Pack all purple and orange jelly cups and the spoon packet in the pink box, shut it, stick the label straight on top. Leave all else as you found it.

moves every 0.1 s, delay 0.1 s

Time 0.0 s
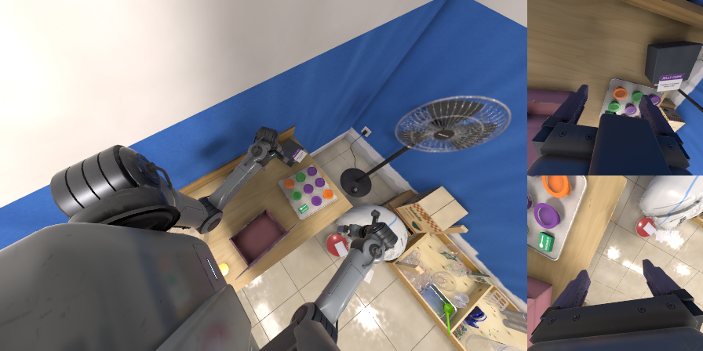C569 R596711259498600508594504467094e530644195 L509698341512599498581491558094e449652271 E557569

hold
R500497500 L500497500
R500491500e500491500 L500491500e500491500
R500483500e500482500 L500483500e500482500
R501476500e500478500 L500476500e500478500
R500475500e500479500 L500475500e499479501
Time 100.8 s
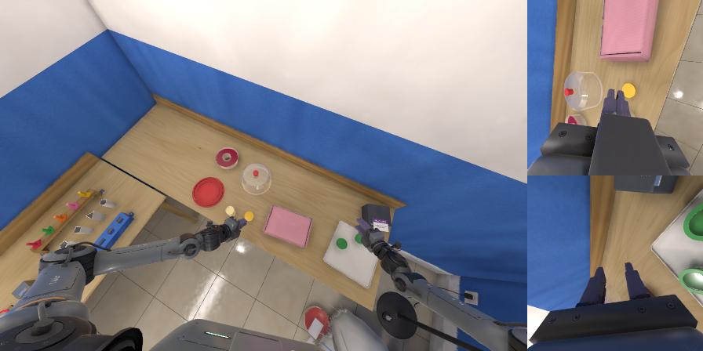C566 R613717283486560579512580442036e628606200 L472714286551576541456564437003e372619243 E510566

L480490510510517509500
R501500500 L488494505506510506500e493487507
L495497503503505503500
hold
hold
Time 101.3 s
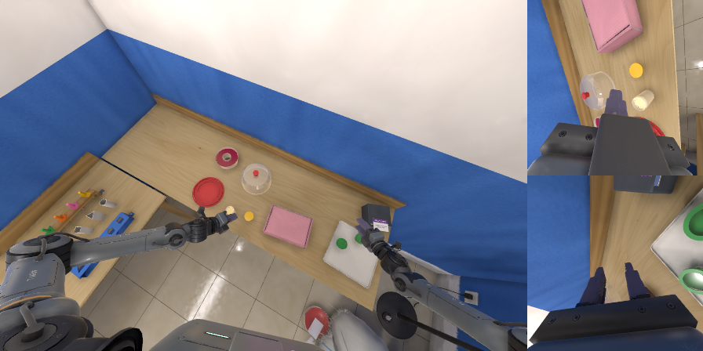C566 R613717283486560579512580442036e628606200 L464710290551577539435564459000e368613246 E510566

hold
hold
B501500499
B505498490
L500500500 B514494474
B523489457
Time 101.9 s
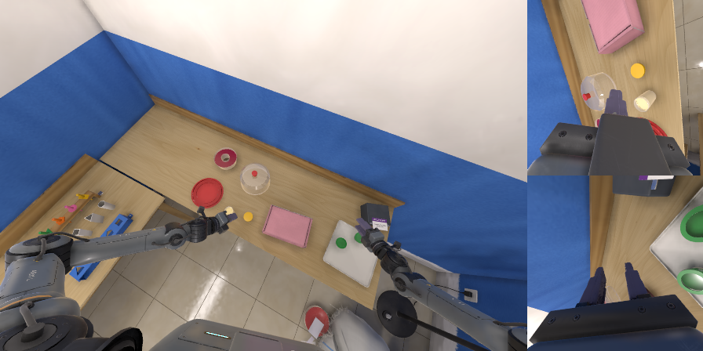C566 R616717286486560579512580442036e631605204 L467710293550577539435564458000e371612246 E510566

B530485445
B534484438
B534484438
B530485443
B524488454
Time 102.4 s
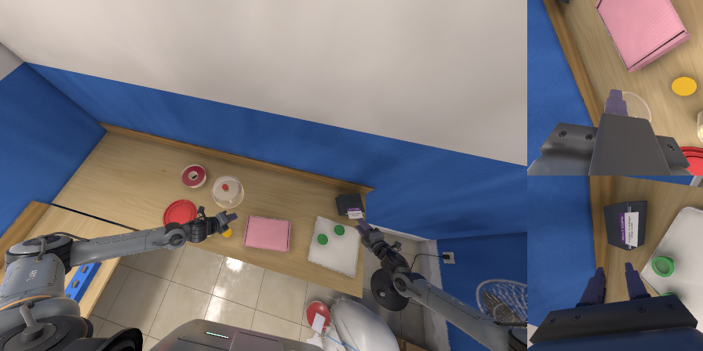C566 R623719282489560580510580441036e634607198 L474711295552577537434564461000e376614255 E510566

B516493470
B506497488
hold
hold
hold
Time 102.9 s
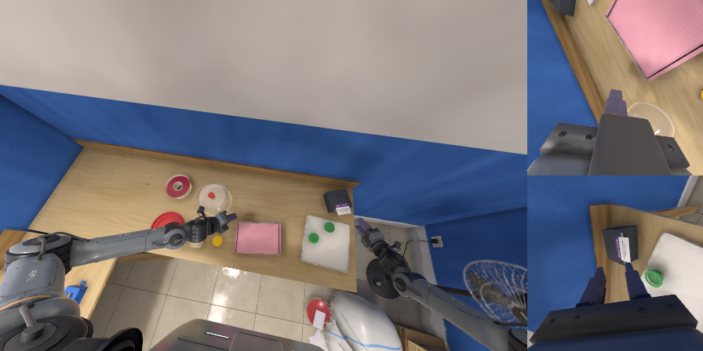C566 R615720283486560579512580442036e630608200 L466712290551577539435564459000e370615246 E510566

hold
hold
R499507504
R498516510499501500500
R495528518499502501500
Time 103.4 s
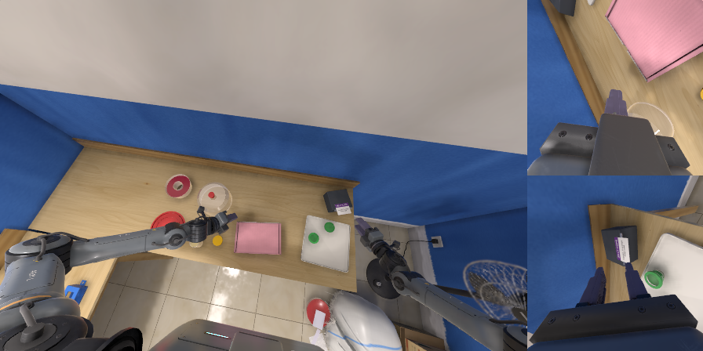C566 R615723285486560579512580441036e628611202 L466712291551577539435564459000e370615247 E510566

R494536523499502501500
R493536524498502500500
R494530523498502500500
R497522522
R497516520
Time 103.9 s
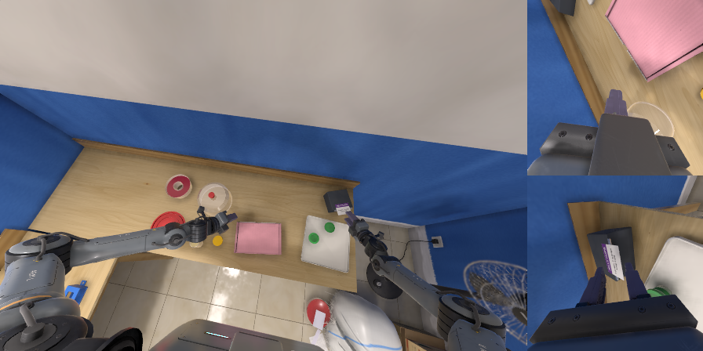C566 R612739297488561578509579439036e615626211 L466712291551577539435564459000e370615246 E510566

R498510516
R499507511
R500504505
hold
hold
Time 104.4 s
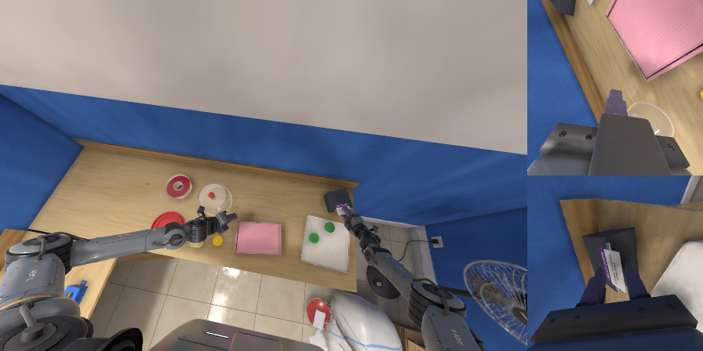C566 R611743303488562578509579439036e605633217 L466712291551577539435564459000e370615246 E510566

R500499500500501499464
R500500500
R500500500500500500500
R500500500
hold
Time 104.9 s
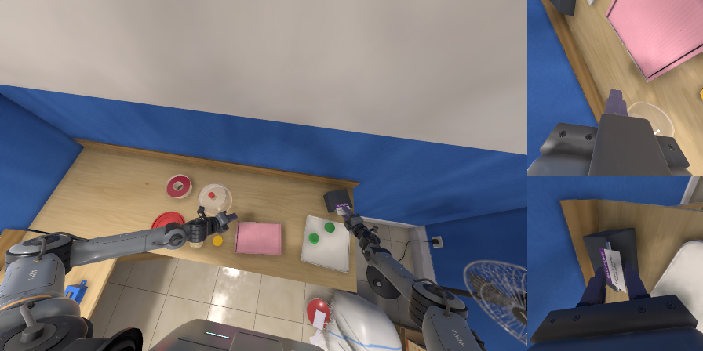C566 R611743303489562578509579439028e605633217 L466712291551577539435564459000e370615246 E510566

hold
hold
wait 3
R500500502500500499500
R499500502501500497500
R498499502501500495500
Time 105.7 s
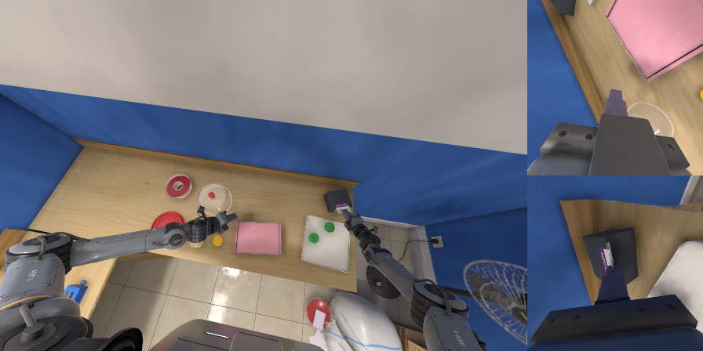C566 R611743303489562578509579439000e605632217 L466712291551577539435564459000e370615247 E510566

R497498502501500492500
R497497502502500491500
R498498501502500492500
R499498502
R500499502
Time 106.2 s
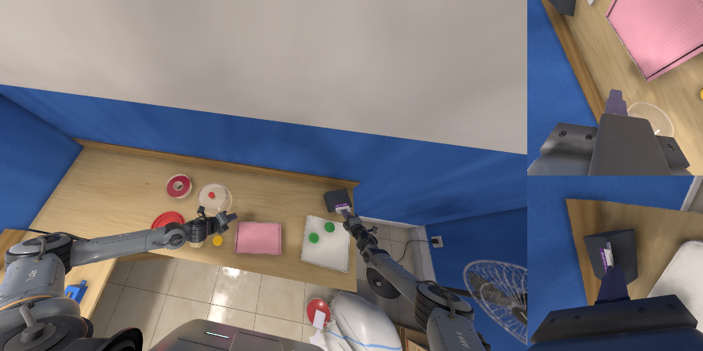C566 R610742303494562579515578440000e607631216 L466712291551577539435564459000e370615246 E510566

R500499502501499497500
R501499503501499499500
R502499503500500503500
R502499504500500506500
R502498504500499507500
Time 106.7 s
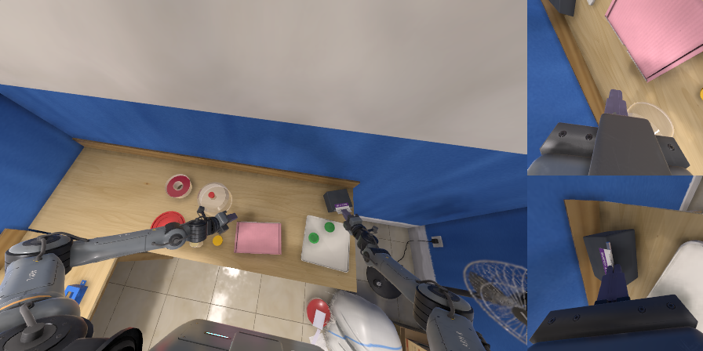C566 R611743303492562578512578439000e607631216 L466712290551577539435564459000e370615247 E510566

R501497503500499507500
R502496504500499509500
R502496503500499509500
R501497503500500507500
R499498503500500506500
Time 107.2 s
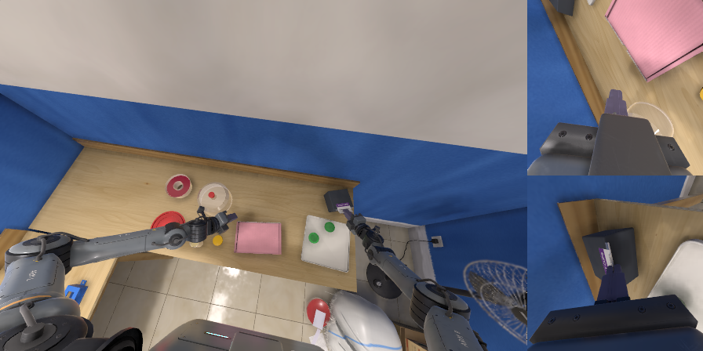C566 R612742303484562577503578438000e606632217 L466712290551577539435564459000e370615247 E510566

hold
hold
R500501498500500500500
R499500499500500498500
R498499501501500495500
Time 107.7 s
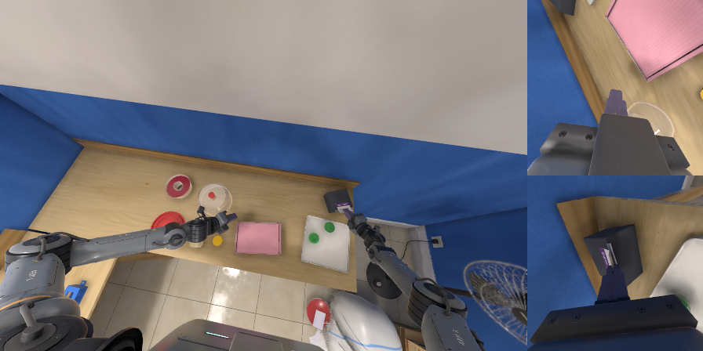C566 R612742304482561577500578438000e605632217 L466712291551577539435564459000e370615246 E510566

R498499502501500493500
R497500501501500494500
R498500500501500495500
R499500499500500497500
hold
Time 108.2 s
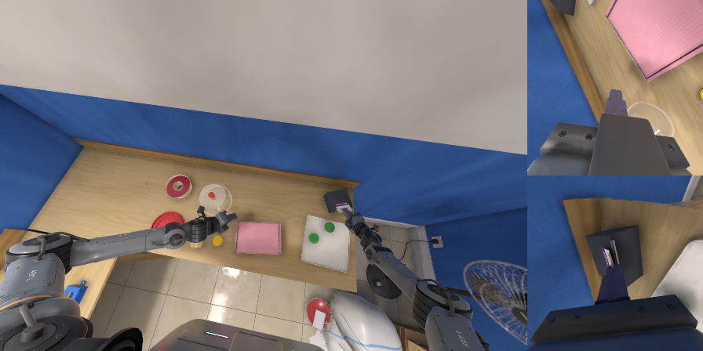C566 R611742304488561578508579439000e606631217 L466712291551577539435564459000e370615246 E510566

hold
hold
hold
R500493500
R498485500e518484498
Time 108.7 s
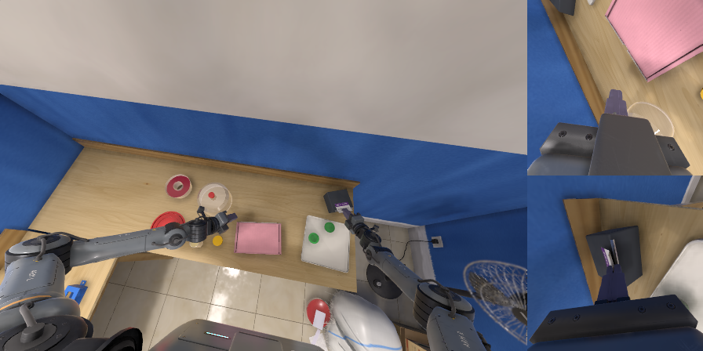C566 R611742304488562578509579439000e607631217 L466712291551577539435564459000e370615246 E510566

R490480497500501499500e523479496
R478478494
R465484488500501500500
R456491486500502500500
R450496484500502501500
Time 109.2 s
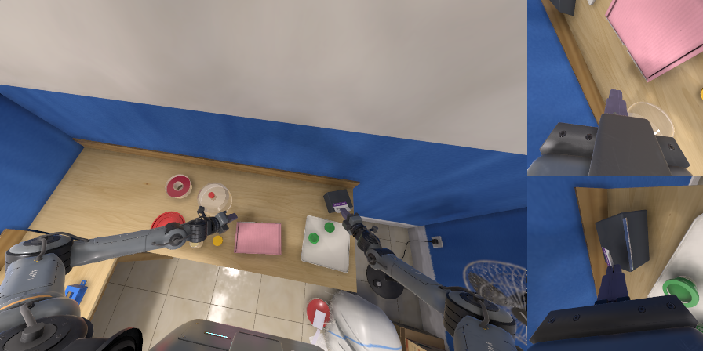C566 R602732301490562578508579439000e617622213 L466713291551577539435564459000e370615246 E510566

R449495485501502501500
R450495484501502500500
R450496484500502500500e491511499
R450496484500502500500e488512501
R450495485500502500500e485515500
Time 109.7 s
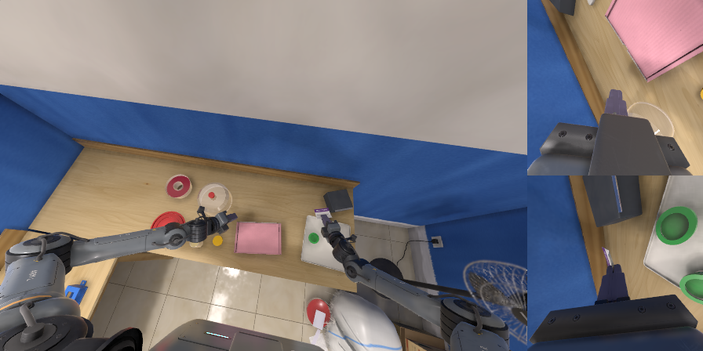C566 R575729292493562578505579439000e615626210 L466713291551577539435564459000e370615246 E510566

R450496484500502500500e482517499
R451496484500502500500e479519499
R450495484500502500500e475520499
R450495484501502500500e471521499
R450496484501502500500e468521499
